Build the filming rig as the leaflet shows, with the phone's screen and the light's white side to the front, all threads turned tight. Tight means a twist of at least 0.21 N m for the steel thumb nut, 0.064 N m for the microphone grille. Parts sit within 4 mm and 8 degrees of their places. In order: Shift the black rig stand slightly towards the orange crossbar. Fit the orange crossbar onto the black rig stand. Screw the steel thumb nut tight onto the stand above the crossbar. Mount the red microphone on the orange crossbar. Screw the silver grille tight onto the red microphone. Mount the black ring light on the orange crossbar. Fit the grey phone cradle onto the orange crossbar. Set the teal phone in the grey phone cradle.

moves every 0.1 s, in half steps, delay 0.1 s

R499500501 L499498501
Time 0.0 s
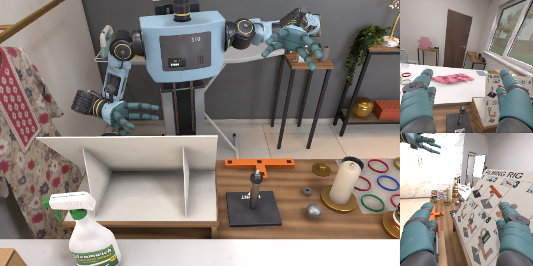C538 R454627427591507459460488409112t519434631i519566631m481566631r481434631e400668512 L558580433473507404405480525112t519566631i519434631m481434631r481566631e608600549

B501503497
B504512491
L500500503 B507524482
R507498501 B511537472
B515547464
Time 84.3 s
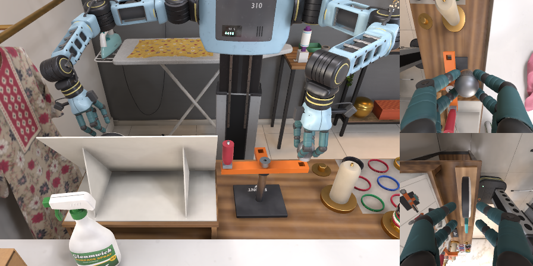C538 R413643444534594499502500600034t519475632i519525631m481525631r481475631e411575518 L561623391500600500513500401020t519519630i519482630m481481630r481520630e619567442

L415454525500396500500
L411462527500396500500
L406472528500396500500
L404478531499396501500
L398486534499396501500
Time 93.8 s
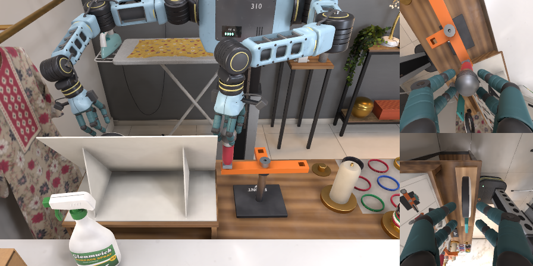C538 R413642444534594499502500600034t519475632i519525631m481525631r481475631e411575518 L516623405500600500476500403037t519527631i519473631m481474631r481526631e584567440

L501498501500352500500
L503498503500352500500
L504498501500352500500
L504498501500352500500
L504498501500352500500
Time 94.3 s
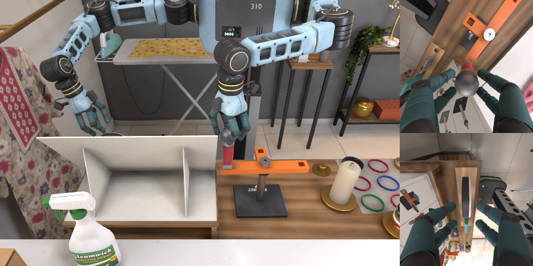C538 R413642444534594499502500600034t519475632i519525631m481525631r481475631e411575518 L515623405500600500572500431037t519527631i519473631m481474631r481526631e584566440

L503498503500358500500t500489500i500511500m500510500r500490500
L503498503500372500500t500496499i500505499m500504499r500496499
L503498503500402500500t500496500i500503500m500503500r500497500
L503500503500440500500m500501500r500496500
Lt500496499i500505499m500505499r500495499
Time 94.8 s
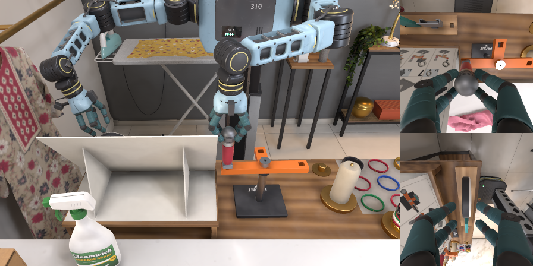C538 R413642444534594499502500600034t519475632i519525631m481525631r481475631e411575518 L515623405500600500600500506026t519521631i519478631m481478631r481521631e584565440

Lt500492498i500512497m500511497r500489497
L503498503499514501500t500491497i500514496m500514496r500487496
L503498503499544501500t500494498i500510497m500510497r500490497
L503498503500582500500
L503498503500616500500t500494498i500510497r500490497
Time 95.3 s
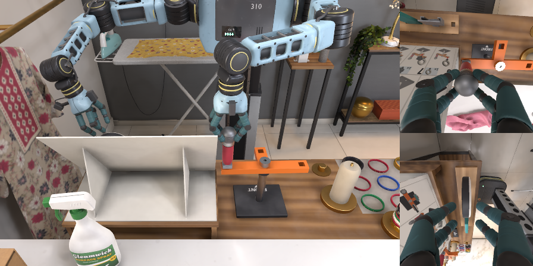C538 R413642444534594499502500600034t519475632i519525631m481525631r481475631e411575518 L515623405500600500598500482021t519519630i519481631m481481630r481519630e584565440

L503498503500638500500t500493498i500512496m500511497r500488496
L503498503500648500500t500492497i500514495m500513496r500486495
L503498503500654500500t499491497m500514495r500485495
L503498503500654500500
L503498503500654500500
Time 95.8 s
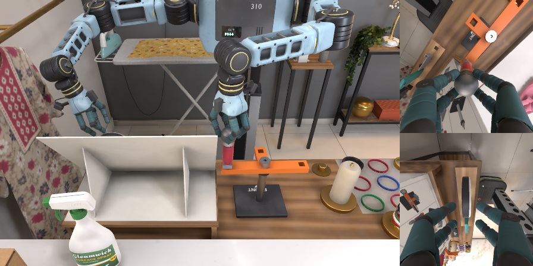C538 R413642444534594499502500600034t519475632i519525631m481525631r481475631e411575518 L515623404500600500543500410021t519518630i519481631m481481630r481519630e584566440

L503498503500654500500r500486495
L503498503500656500500
L503498503500656500500
L503498503500656500500
L503498503500654500500
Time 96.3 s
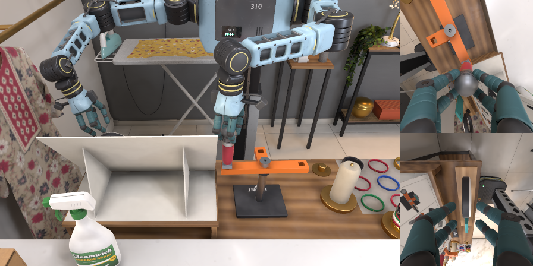C538 R413642444534594499502500600034t519475632i519525631m481525631r481475631e411575518 L515623404500600500440500420021t519518630i519481631m481481630r481518630e584567440

L503498503500654500500
L503498503500654500500
L504498504500654500500
L504498504501654501500
L503498503501654501500
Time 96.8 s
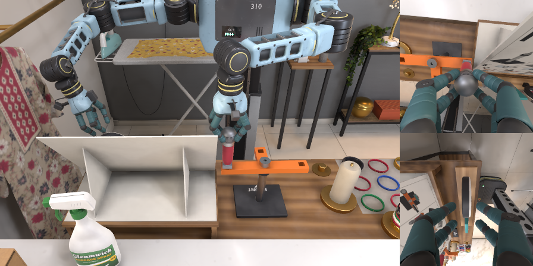C538 R413642444534594499502500600034t519475632i519525631m481525631r481475631e411575518 L515623405500600500401500516021t519518630i519481631m481481630r481518630e584568440

L503500503501656501500
L503500503499656501500
L503498503499656501500
L503498503500654500500
L503498503500654500500
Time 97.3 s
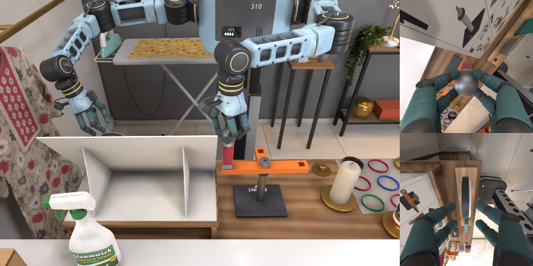C538 R413642444534594499502500600034t519475632i519525631m481525631r481475631e411575518 L515623405500600500470500595021t519518630i519481630m481481630r481518630e584568440

L503498503500654500500
L503498503500654500500
L503498503500646500500
L503498503500634500500
L503498503500602500500
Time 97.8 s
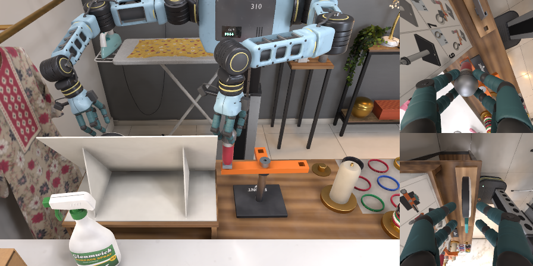C538 R413642444534594499502500600034t519475632i519525631m481525631r481475631e411575518 L515623405500600500567500574021t519518630i519481630m481481630r481518630e584569440

L503498503500562500500
hold
Lt500494498i500512496m500511496r500489496
Lt500495499i500510497m500509497r500491497
hold
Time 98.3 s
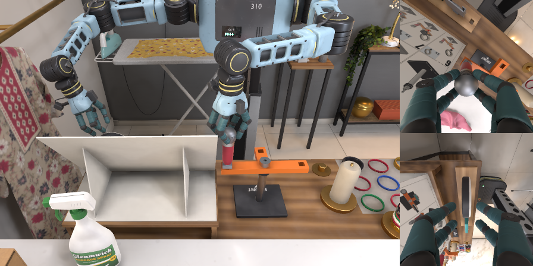C538 R413642444534594499502500600034t519475632i519525631m481525631r481475631e411575518 L515623405500600500585500553022t519519631i519481631m481481630r481519631e584569440

Lt500496499i500507498m500507498r500493498
L503500503500500500500t500498499i500502499m500502499r500497499
L503500503500502500500t500501500i500499500m500499500r500501500
Lt500503500i500497500m500497500r500503500
L503500503500498500500t500505500i500495500m500495500r500505500
L503500503500492500500t499507500i500494500m500494500r500506500
L503498503500478500500r500505500
L503498503500440500500t500502500i500498500
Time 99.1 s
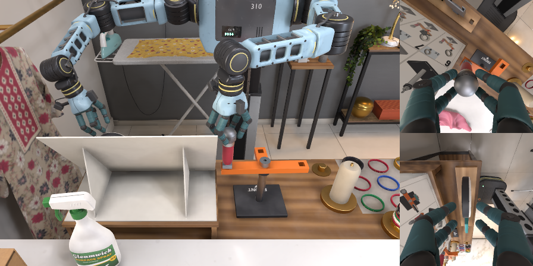C538 R413642444534594499502500600034t519475632i519525631m481525631r481475631e411575518 L515623405500600500584500554034t519525631i519475631m481475631r481525631e584569440

L503498503500400500500r500501500
L503498503500370500500
L503498503500358500500
L503498503500354500500
L503500503499352501500
